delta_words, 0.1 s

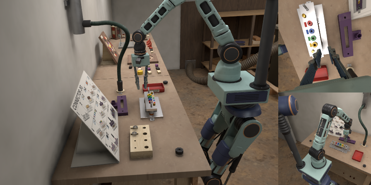R -12 523 1300, 0 100 -1, -99 0 -14, 28. Base. Camera 1503, -2 40 92, 100 5 0

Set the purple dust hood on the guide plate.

R left 48 down 12 near 9 cw 1 open 40 B500500500
